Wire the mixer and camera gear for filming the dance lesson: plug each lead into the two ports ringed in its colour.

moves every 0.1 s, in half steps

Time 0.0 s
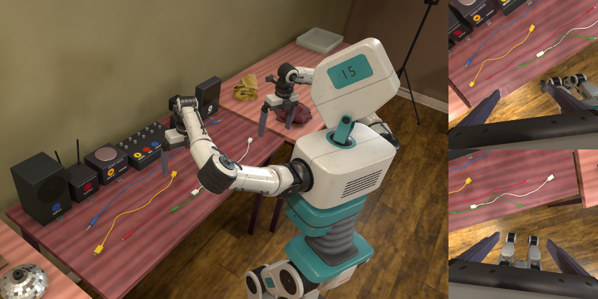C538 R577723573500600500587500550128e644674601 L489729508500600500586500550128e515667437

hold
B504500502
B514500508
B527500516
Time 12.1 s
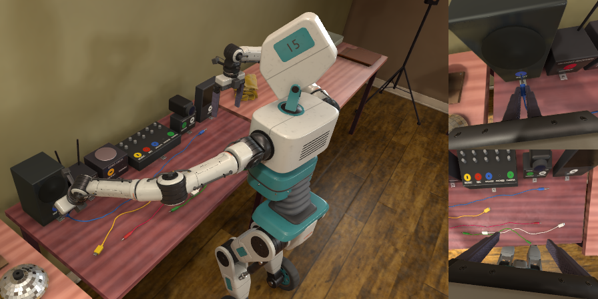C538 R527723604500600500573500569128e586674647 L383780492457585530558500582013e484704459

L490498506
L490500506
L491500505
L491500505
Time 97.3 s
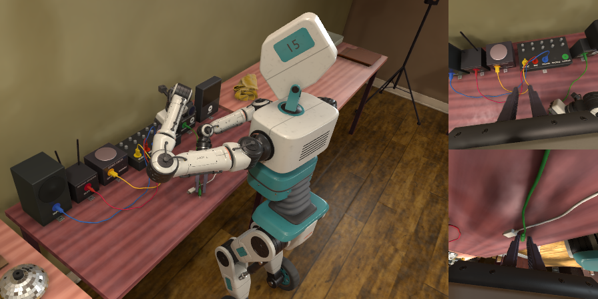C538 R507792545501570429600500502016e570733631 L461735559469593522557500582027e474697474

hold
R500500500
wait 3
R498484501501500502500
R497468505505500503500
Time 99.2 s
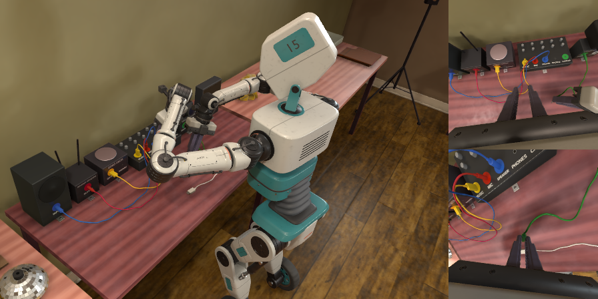C538 R491771579475593473587534534011e570702640 L461735559469593522557500582027e474697474

R470486563530488516500
R470486563532488515500
R469486562532488515500
R470488563532486515500
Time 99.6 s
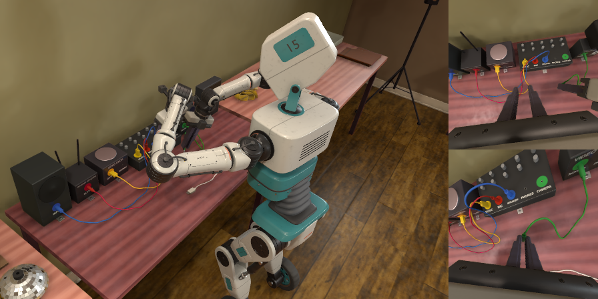C538 R484768593465593492579534551011e570695640 L461735559469593522557500582027e474697474

R468488564533486514500
R468490564533488514500
R470492563532488512500
R471494565533488511500
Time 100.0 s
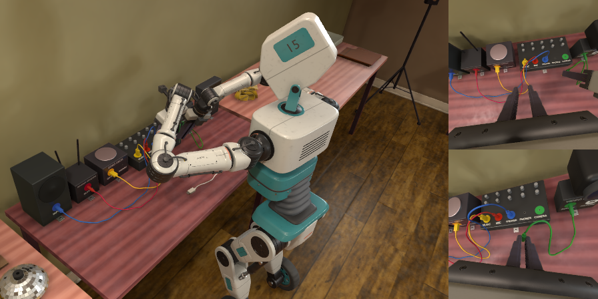C538 R478766607456589510570527566011e570692639 L461735559469593522557500582027e474697474

R468494564533488511500
R468496564533490511500
R470502563535490510500
R470506560535490510500
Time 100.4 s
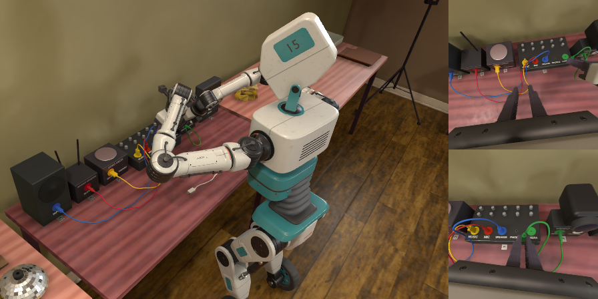C538 R471765621448580528562513577011e569690637 L461735559469593522557500582027e474697474

R475516553531492508500
R480524544526492506500
R488524523517494504500
R497520508507498502500
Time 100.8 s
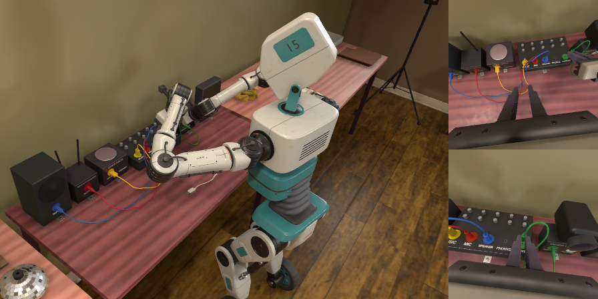C538 R467769630442571540557501582011e567693635 L461735559469593522557500582027e474697474

R500510503
hold
hold
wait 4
R500504500
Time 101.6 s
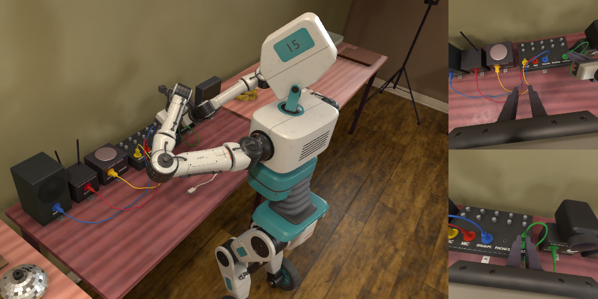C538 R466771631442571540557500582011e567693635 L461735559469593522557500582027e474697474

R500508500
R500510500
R500512500
R500512500
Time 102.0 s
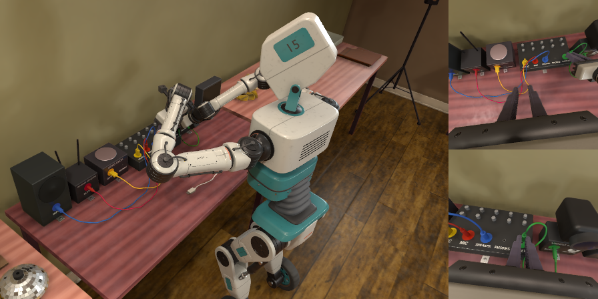C538 R466773631442571540557500582011e567695635 L461735559469593522557500582027e474697474

R500510500
R500510500
R502512499
R502512499
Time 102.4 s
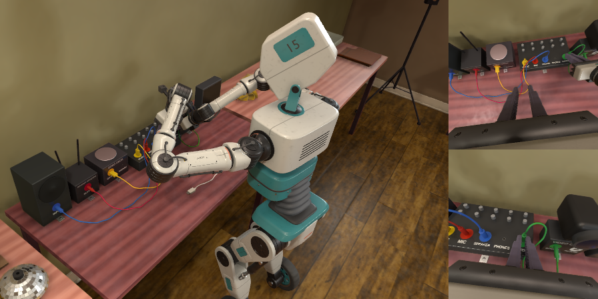C538 R466775630442571540557501582011e567696635 L461735559469593522557500582027e474697474

R500512500
R502514499500500497500
R503516500499500496500
R504516499
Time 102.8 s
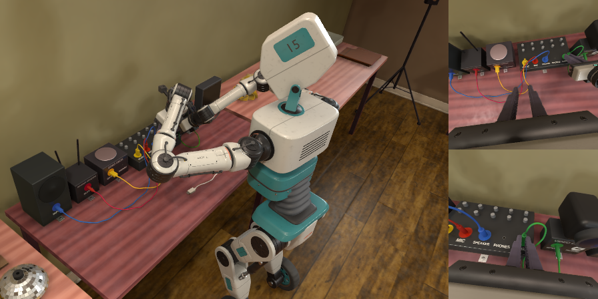C538 R466777630442571540557500582011e566697634 L461735559469593522557500582027e474697474

R504520499
R506524498498500494500
R507522499496500493500
R509526498
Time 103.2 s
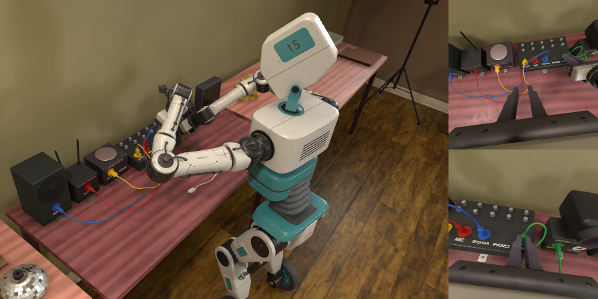C538 R466778630442571540557500582011e566698634 L461735559469593522557500582027e474697474

R509530498496502493500
R509530498495502491500
hold
hold
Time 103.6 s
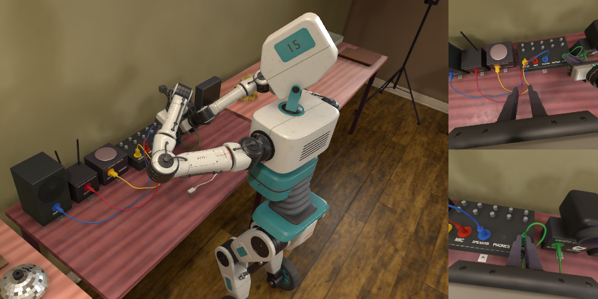C538 R466778630442571540557500582011e566698634 L462734559469593522557500582027e474697474

R506522498498500494500
R504514499497500497500
R503504500499500498500
R500496500500500500500
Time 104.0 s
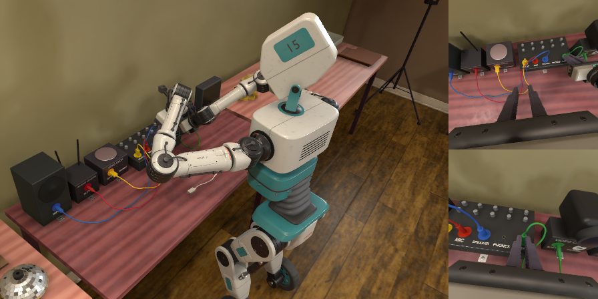C538 R466778630442571540557501582011e566698634 L461735559469593522557500582027e474697474

hold
R498494501
hold
hold
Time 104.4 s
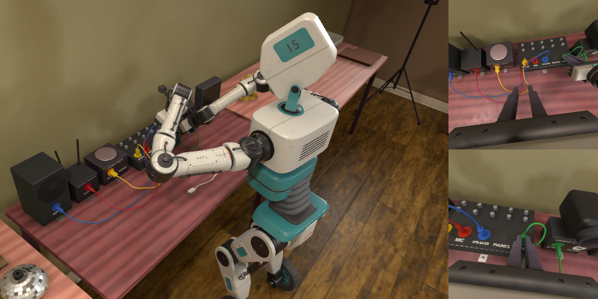C538 R466778631442571540557500582011e566698634 L461735559469593522557500582027e474697474

R500496500501500502516 L502490499494506502500
R500498500 L506480498489512502500
L513472497483520504500e491474526
L520472493480524507503e491474532
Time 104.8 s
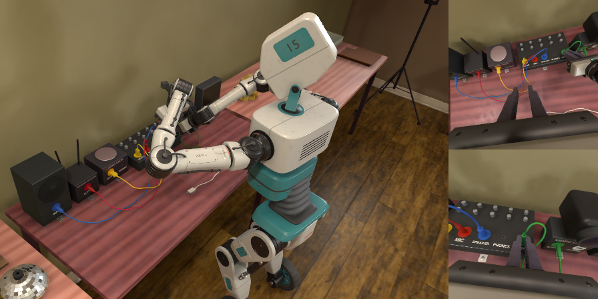C538 R466778630442571540557500582011e566698634 L463731559469594517564507576027e473694477

L531486489477526507500e491480532
L538506489476526505500
L538520489476526505500
R502500499 L538528489476526505500
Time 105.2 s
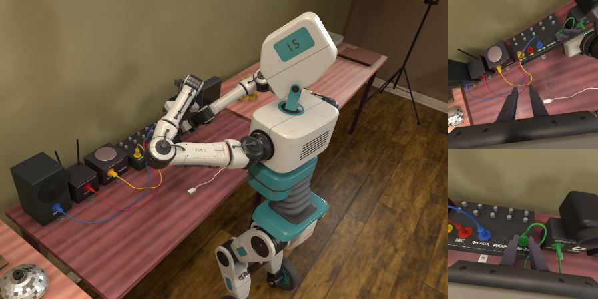C538 R466777631442571540557500582027e566698634 L470731556467594507577523560030e471691484

R509492495 L533532490476526503500
R520480493 L532536491476526500500e495488525
R544466499 L532536491476528500500e498482528
R568458508499500498500 L530536492474528501503e495482531
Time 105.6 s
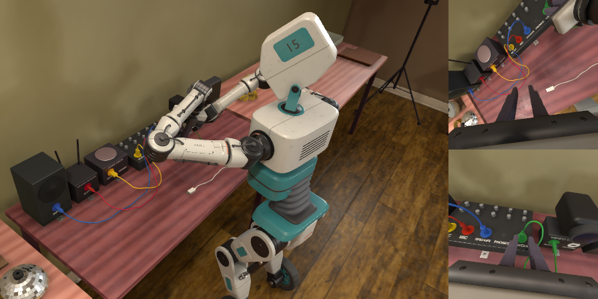C538 R471773630442571540557500582027e569693637 L477738554466594496587533537030e470688489

R583460529497500497500 L530538492476526500500e496482532
R590468546496500493500 L528538492476526500500e498480534
R591474556494500490500 L528538492475526498500e497480539
R591480562492502488500 L526538493476524497500e500478543
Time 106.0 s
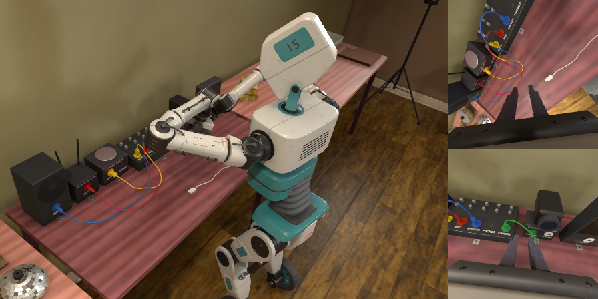C538 R490765638444574538557501582027e584683650 L483747552464592486592538512030e469684498

R589482563494502490500 L526540493476524497500e500476543
R586482563494500490500 L525540492475526495500e502480548
R586484566494500490500e593472534 L523540493475526495500e503482553
R586484566494500490500 L522542494476524494500e506484556
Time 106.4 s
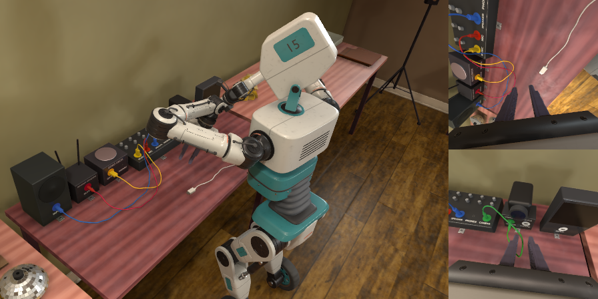C538 R510761652450580534557501582027e605677660 L489756550462589475593535487033e470679509

R586484566494500490500 L522542494475524493500e503494556
R586486566494502490500 L522542494475524493500
R584486567492502488500 L522544494475524493500
R584486567492500488500 L519544494477524491500
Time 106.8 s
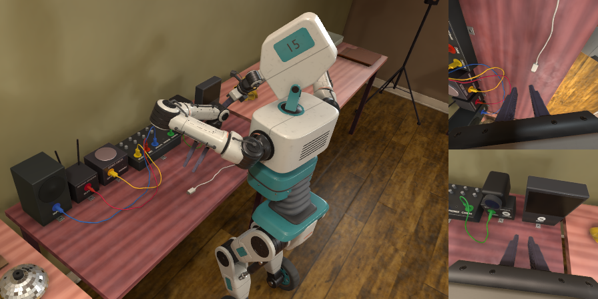C538 R529758667456585530557501582027e627675664 L493765549461585465590526464033e470681522

R583488568493500485500 L516544497475524490500
R578490565491500484500e569524504 L515544495475524490500
R559492550491500484500e545522503 L512546495475522490500
R540496531491500487500 L509546498475520490500
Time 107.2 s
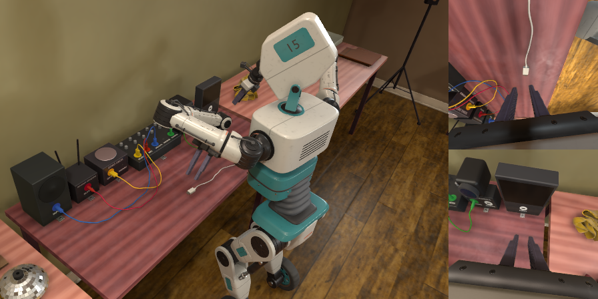C538 R545756680465591523557501582027e642679664 L497775548461581456583510445033e472688534

R519496516 L504538499482516492500
L504526499489512494500
R500498500502500499500 L503512500
L500504500499502498500
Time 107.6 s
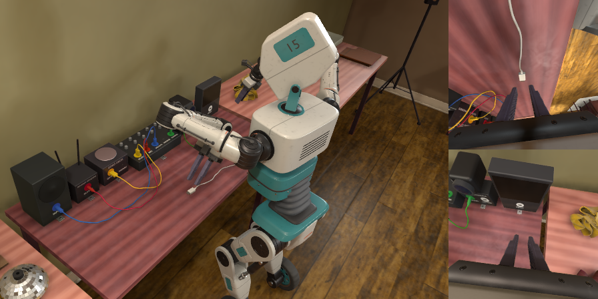C538 R548755682468592522557501582027e643680664 L498781548460578451578500437033e473693539

hold
hold
hold
L499516498500502500500
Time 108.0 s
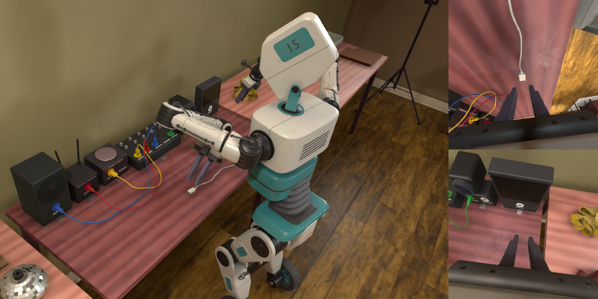C538 R547755682468592522557500582027e643679664 L497782548460578451577500436033e473693539

L500532497500506500500
L500542497500508500500
L500546500500506500500
L500536500
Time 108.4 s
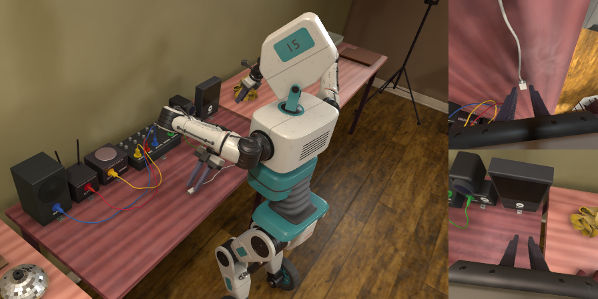C538 R547755682468592522557500582027e643679664 L497791547458577453574499433033e473699542

L500520500
L500508500
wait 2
L500500500500500500468
hold
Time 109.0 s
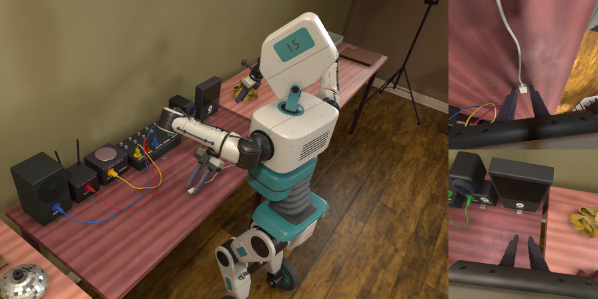C538 R547755682468592522557500582027e643679664 L497792547458578453574500433033e473701542

hold
hold
hold
hold
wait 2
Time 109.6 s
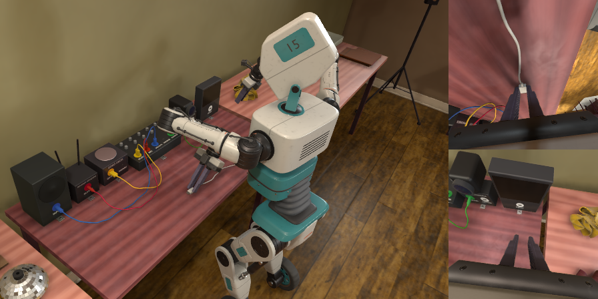C538 R547755682468592522557500582027e643679664 L497792547458578453574500433019e473701542

L503484497502502499500
L510464499502506499500
R500500500 L526444509503514495500e505458503
L542432521502524490500
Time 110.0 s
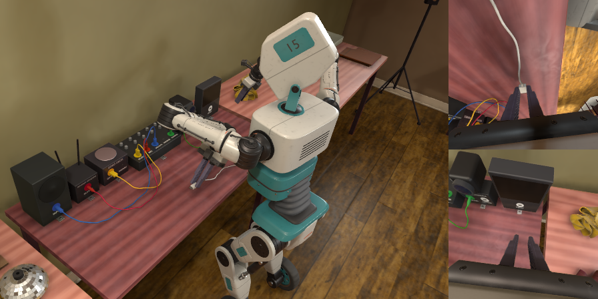C538 R547755682468592522557500582027e643679664 L501783549457580458569499427019e474695542

L548438549504530489500
L544452575504532489500
L536466593505534490500
L530476601506536492500
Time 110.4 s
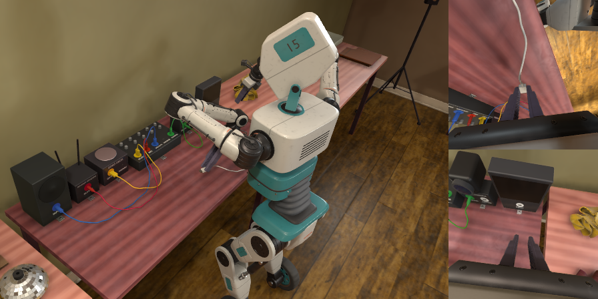C538 R547755682468592522557500582027e643679664 L510773566454584472548497412019e479688550

L522484605505536493500
L516490608505536493500
L512494609506536495500e527494532
L508496610506536498500e530492532
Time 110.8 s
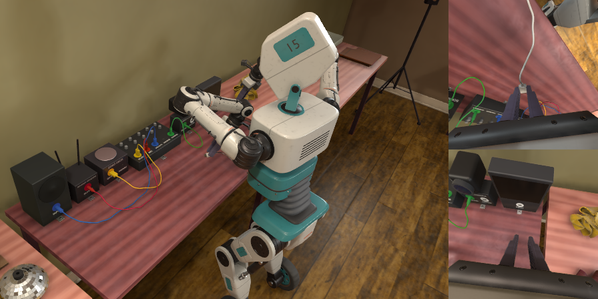C538 R547755682468592522557500582027e643679664 L514771589452587487522498403019e486687558

L505498610506538500500e529496530
L502502609506538500500e526500527
L496504609507536502500
L492506610505536503500
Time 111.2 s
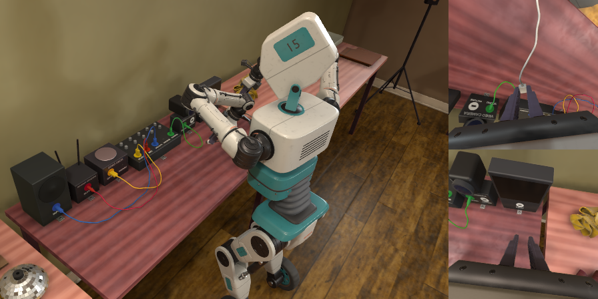C538 R547755682468592522557500582027e643679665 L514771613450587503495501400019e493687565

L489508610505538506500
L485512608505538506500
L478514606507536508500
L471516604505536509500
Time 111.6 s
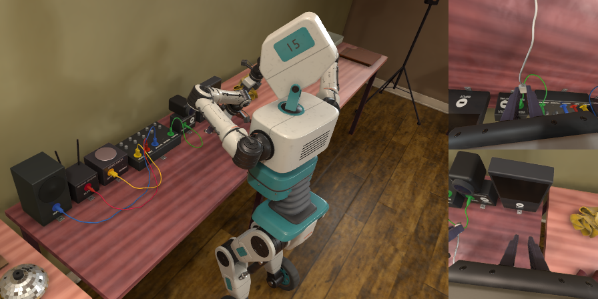C538 R547755682468592522557500582027e643679664 L511773634449584517471502404019e498690570

L463518601505536512500e519514516
L454520593505534512500
L450520577505530512500
L452518558504524510500
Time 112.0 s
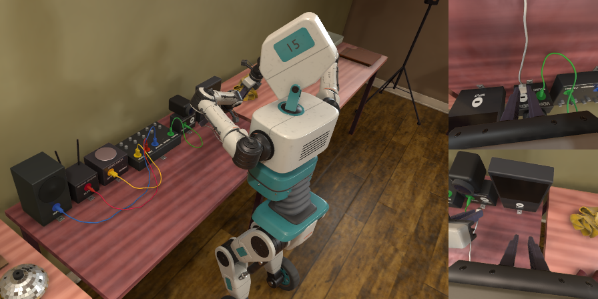C538 R547755682468592522557500582027e643679664 L501778655448579533446500416019e501695573

L463512537502514506500
L476506518503506503500
L488502508
L496502501
